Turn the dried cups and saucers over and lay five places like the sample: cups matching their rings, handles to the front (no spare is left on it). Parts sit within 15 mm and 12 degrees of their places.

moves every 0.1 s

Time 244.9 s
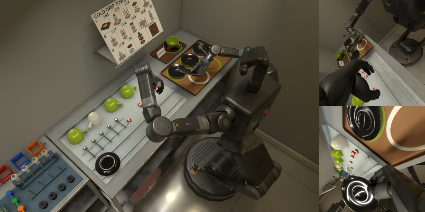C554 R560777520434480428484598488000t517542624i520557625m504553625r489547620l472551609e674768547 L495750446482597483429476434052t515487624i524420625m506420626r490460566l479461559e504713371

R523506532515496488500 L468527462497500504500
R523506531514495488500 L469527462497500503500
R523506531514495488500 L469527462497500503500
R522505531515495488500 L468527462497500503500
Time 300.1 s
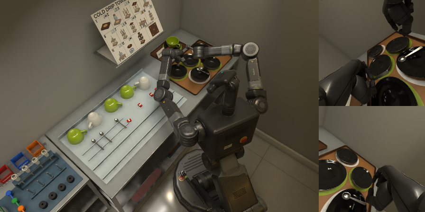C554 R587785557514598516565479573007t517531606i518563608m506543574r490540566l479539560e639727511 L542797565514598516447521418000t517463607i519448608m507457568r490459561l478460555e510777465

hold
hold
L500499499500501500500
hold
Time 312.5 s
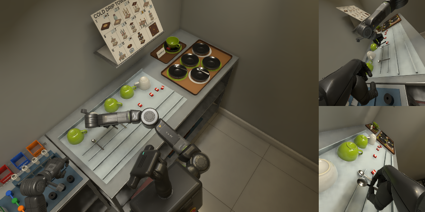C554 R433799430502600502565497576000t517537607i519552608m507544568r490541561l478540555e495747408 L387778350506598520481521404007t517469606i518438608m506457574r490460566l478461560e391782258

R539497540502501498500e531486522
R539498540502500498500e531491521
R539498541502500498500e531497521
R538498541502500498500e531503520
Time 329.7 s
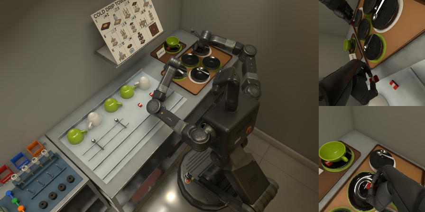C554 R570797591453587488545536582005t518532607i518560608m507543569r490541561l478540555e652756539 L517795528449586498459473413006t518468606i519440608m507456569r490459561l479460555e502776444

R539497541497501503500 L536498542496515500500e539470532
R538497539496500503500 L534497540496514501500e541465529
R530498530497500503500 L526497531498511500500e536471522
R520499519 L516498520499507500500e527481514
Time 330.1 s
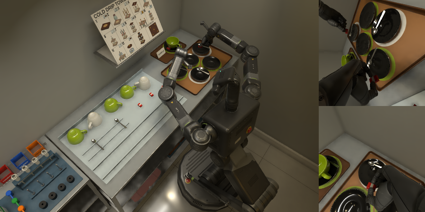C554 R585797608449584483544543579005t518532607i518560608m507543569r490541561l478540555e654757539 L531795546448585502443467425006t518468606i519440608m507456569r490459561l479460555e518763456

R508497508500500501500 L506497509e516490507
L501499501501501500500e506497503
R499498498 L500498498
hold
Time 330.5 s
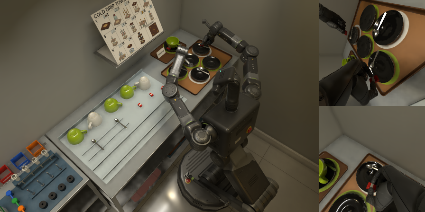C554 R587796610448584483543543579005t518532607i518560608m507543569r490541561l478540555e654757539 L532795548448585504441467427006t518468606i519440608m507456569r490459561l479460555e521760458

hold
hold
hold
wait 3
R499497497 L499498498
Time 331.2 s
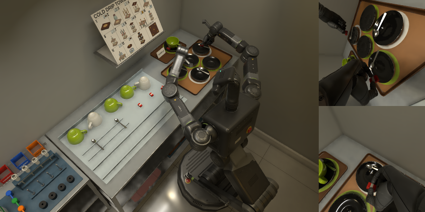C554 R587797610448584483543543579005t518532607i518560608m507543569r490541561l478540555e654757539 L532795549448585504441467426006t518468606i519440608m507456569r490459561l479460555e521760458

hold
L499498498
hold
hold
R495511498 L497513497500501500500e496503499
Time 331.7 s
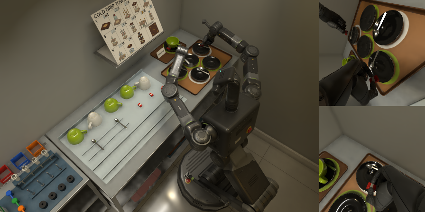C554 R587797610448584483543543579005t518532607i518560608m507543569r490541561l478540555e654757539 L532795548448585504441467427006t518468606i519440608m507456569r490459561l479460555e521760458

R489524498 L494526496e491505496
R487531498 L492533495e490505496
R488527498 L494529496500500499500e493503496
R492520497500500500500 L496522496e496504498
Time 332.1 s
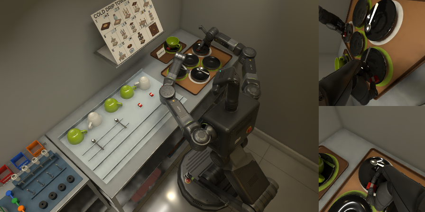C554 R582809609448584483543543579005t518532607i518560608m507543569r490541561l478540555e652762540 L529808547448585504440467427006t518468606i519440608m507456569r490459561l479460555e516762455

R495512498 L498514497
R499506498 L499508497
R500504498 L499505498
R500503499 L500504498
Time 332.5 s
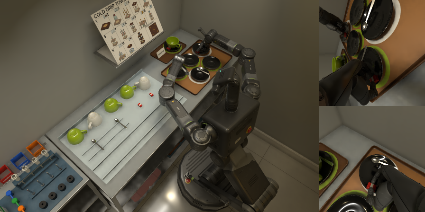C554 R581813609448584483543543579005t518532607i518560608m507543569r490541561l478540555e651763540 L529812547448586504440467427005t517468606i519440608m507456569r490459561l479460555e515763455

R500503499t500501499 L500504498t500499500i500503499
Rt500501500i500499500 Lt501500500i500501500
Rt500499500i500501500 Lt500501500i500499500
Rt500498500i500502500 L499501499t500502500i500498500
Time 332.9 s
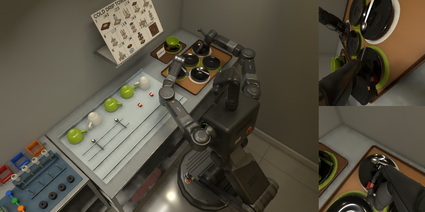C554 R581813609448584483543543579006t518531607i518561608m507543569r490541561l478540555e651764540 L529813547449586504440467427006t517468606i518439608m507456569r490459561l479460555e515764455

Rt500497500i500503500 Lt500503501i500498500
Rt500497500i500503500 Lt500503500i500497500
R500498498t499496500i499505500m500500501r500500501l500500501 Lt500504500i500496500
Rt499498500m500500503r500500502l500500502 Lt500502500i499496500m500500502r500500502l500500502
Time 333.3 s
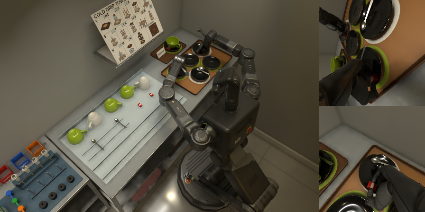C554 R581814609448584483543543579012t518527607i517565608m507543569r490541561l478540555e651764540 L529813547448586504440467427012t517473606i518435608m507456569r490459561l479460555e515764455

Rm500500504r500499503 Lm500501504l500501503
Rm500500504r500499503l500500502 Lm500501504
Ri500500499r500500502 Lm500500503r500500502l500501502
Rr500500502l501500502 Lr500500502
Lm500500501r500500502l501500501
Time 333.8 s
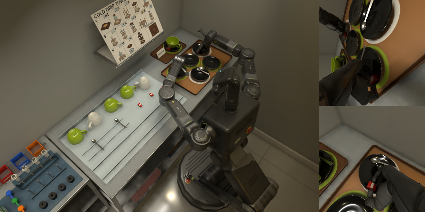C554 R581814609448584483543543579013t517527607i517567608m507543574r490540565l478540558e651764540 L529813547448586504440467427013t517473607i517433608m507456573r490459564l478461559e515764455

R500498499 Ll501500501
R500497499r500500501l500499501 L500498498r500501501
R500496499m499500501 L500497499
R501494499 L500494499
R501489499 L502489500
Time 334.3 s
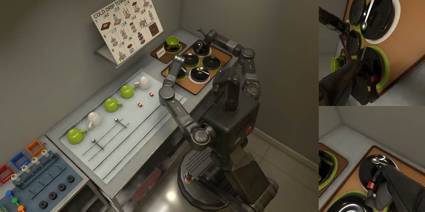C554 R581813610448584483543543579013t517527607i517567608m506543574r490540566l478539560e651763540 L529812547448586504440467427013t517473607i517433608m507457574r490460566l479461559e515764455

R502482500 L502483500
R501472500 L501472499
R499465498500500499500t500497500i500503500 L499464496
R491467491502501496500t499492500i499508500 L491464488
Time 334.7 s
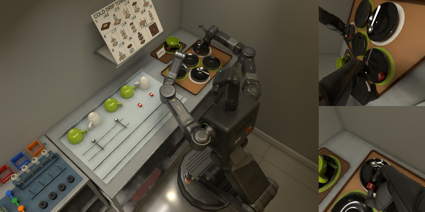C554 R582803610448584483544543579014t517526607i517567608m506543574r490540566l478539560e650760540 L529802547448586504440467427013t517473607i517433608m507457574r490460566l479461559e516759455

R483475483503503492500 L482471478e479483486
R473487475505505488500 L472481467e466484476
R467496470506506485500 L465488460
R463502466506506483500 L462492456
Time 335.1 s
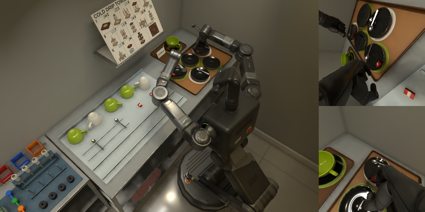C554 R572797601461592491554530578025t516519607i516575608m506543574r490540566l478539560e642754540 L519793535448585504440467427013t517473607i517433608m507457574r490460566l479461559e502753444

R464503466506506483500 L464492456
R464502467506506483500 L465492457e467499461
R464502467506507483500 L464492456e470498459
R464503466506507483500 L463492456
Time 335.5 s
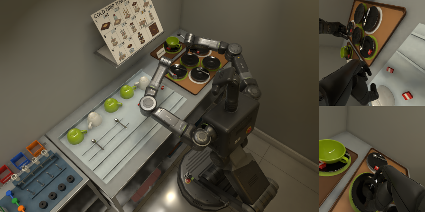C554 R558799588485599503566508574025t516519607i516575608m506543574r490540566l478539560e623752538 L504791517448585504440467427013t517473607i517433608m507457574r490460566l479461559e488753427

R463503466507506483500 L464492458
R463504466507506483500e433499473 L472493467
R465504468506506484500e433500466 L482495477
R473502475505505487500 L492497489
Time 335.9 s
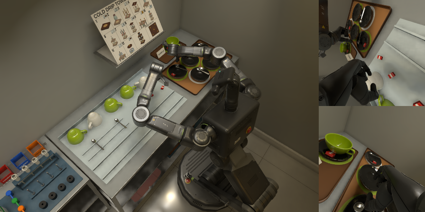C554 R544801574510599513572484567025t516519607i516575608m506543574r490540566l478539560e597751527 L492788503449586505440468427013t517473607i517433608m507457574r490460566l479461559e481753412

R483502483503503491500
R493501492 L501499500
hold
R502498499500500500500
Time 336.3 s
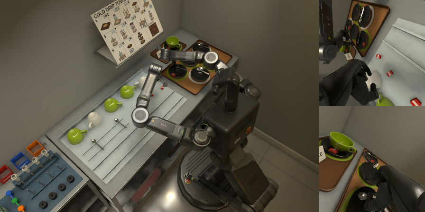C554 R539802570518597516572476565025t516519607i516575608m506543574r490540566l478539560e587753521 L491788502449586504440467427013t517473607i517433608m507457574r490460566l479461559e480753411

hold
L501499500
R501499500
hold
hold
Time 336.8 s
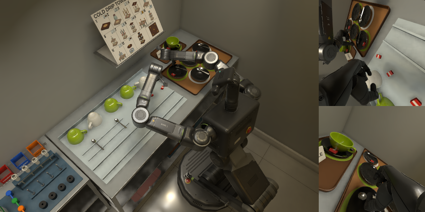C554 R539801570518597516572476565025t516519607i516575608m506543574r490540566l478539560e587753520 L491788502449586504440467427013t517473607i517433608m507457574r490460566l479461559e480753411

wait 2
R502500500 L502499500
R503500501
L502499500
R502499500
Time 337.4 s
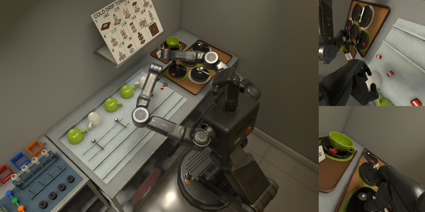C554 R540802570518597516572476565025t516519607i516575608m506543574r490540566l478539560e588753521 L491788502449586504440467427013t517473607i517433608m507457574r490460566l479461559e480753412

hold
hold
R501510497 L488504486501500494500t500503500i500497500
R500521496 L474510473503500487500
R499525496 L465513465504499484500
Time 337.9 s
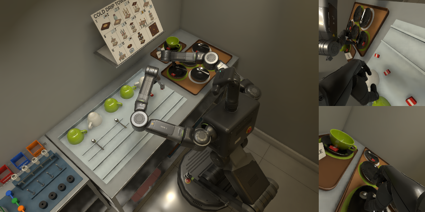C554 R540806570518597516572476565025t516519607i516575608m506543574r490540566l478539560e587756521 L487790497456590506437474426016t517475607i517431608m507457574r490460566l479461559e478757404

R499521496501500501500 L466512466504499484500
R502515498 L468512466504499484500e493517460
R504510501 L470512468504499485500e496515464
R504504503 L477509475503499488500e499512474
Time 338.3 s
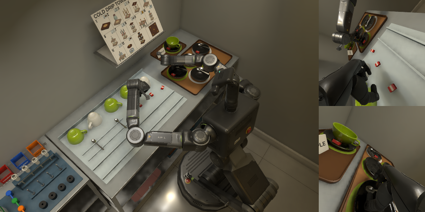C554 R539814569517597516572476565025t516519607i516575608m506543574r490540566l478539560e588760522 L474796483477597511435494424017t517476607i517430608m507457574r490460566l479461559e475765386

R505501503 L485506484502499492500
R506500503 L493502492500500496500
R506500503
R505499503
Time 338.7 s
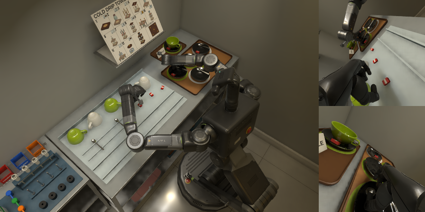C554 R541814570517597516572476565025t516519607i516575608m506543574r490540566l478539560e589760522 L470798478485598513435500424017t517476607i517430608m507457574r490460566l479461559e475767382

R505499502 L502499500
R503499500
R501498499
R499498498
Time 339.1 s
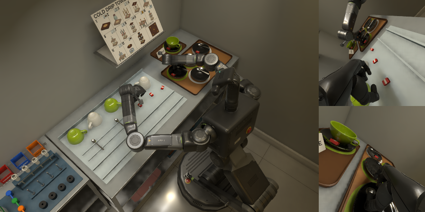C554 R542814571517597516572476565025t516519607i516575608m506543574r490540566l478539560e589759523 L470798478485598513435500424017t517476607i517430608m507457574r490460566l479461559e475767382

R499499497
R499499496
R499499497
R498499497
